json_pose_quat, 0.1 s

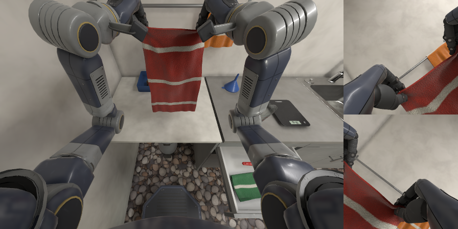R 551 -92 764, 72 21 -67, 64 18 74, 0, tips 15 40 125, 22 51 126, 4 51 126, -13 47 122, -27 48 109. L 551 89 764, 71 -21 -67, -64 19 -74, 0, tips 15 -38 125, 21 -51 126, 2 -48 125, -13 -47 122, -28 -49 109. Base. Head 0 52. Camera 110 0 883, 61 0 -79, 0 -100 0
{"right": {"position": [0.551, -0.092, 0.764], "rotation": [0.245, 0.549, 0.729, 0.326], "gripper": 0.000, "thumb": [0.015, 0.040, 0.125], "index": [0.022, 0.051, 0.126], "middle": [0.004, 0.051, 0.126], "ring": [-0.013, 0.047, 0.122], "little": [-0.027, 0.048, 0.109]}, "left": {"position": [0.551, 0.089, 0.764], "rotation": [0.244, -0.549, 0.731, -0.324], "gripper": 0.000, "thumb": [0.015, -0.038, 0.125], "index": [0.021, -0.051, 0.126], "middle": [0.002, -0.048, 0.125], "ring": [-0.013, -0.047, 0.122], "little": [-0.028, -0.049, 0.109]}, "base": [0.000, 0.000, 0.000], "head": [0.001, 0.906]}

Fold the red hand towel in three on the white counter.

{"right": {"position": [0.550, -0.093, 0.764], "thumb": [0.019, 0.074, 0.109], "index": [0.018, 0.031, 0.117], "middle": [0.005, 0.041, 0.121]}, "left": {"thumb": [0.019, -0.073, 0.108], "index": [0.019, -0.031, 0.116], "middle": [0.005, -0.040, 0.120]}}
